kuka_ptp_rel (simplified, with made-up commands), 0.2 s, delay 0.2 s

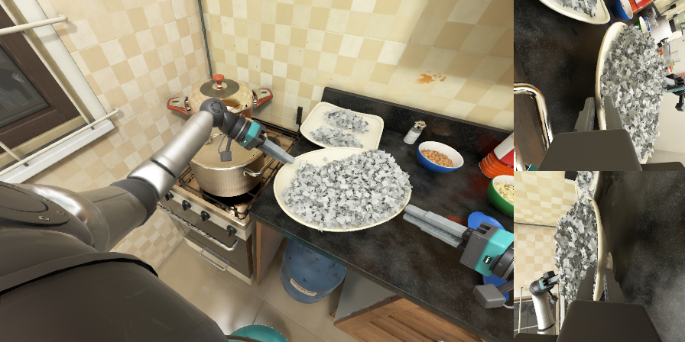R joints 21 59 -41 97 -53 35 -170, 447 -139 94, 45 82 -36, -14 -34 -93, 13. L joints 23 34 -7 82 90 -82 -1, 464 164 93, 25 -81 -53, -21 -57 79, 13. Torso joints 366. Camera 78 39 494, 58 33 -75, 50 -87 0

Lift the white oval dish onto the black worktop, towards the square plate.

R: PTP_REL {A1 -6.07, A2 2.16, A3 8.59, A4 2.34, A5 -0.25, A6 3.22, A7 1.55}
R: GRIP(63.6)
L: PTP_REL {A1 0.15, A2 2.79, A3 2.18, A4 1.21, A5 2.44, A6 -2.51, A7 1.27}
L: GRIP(67.5)
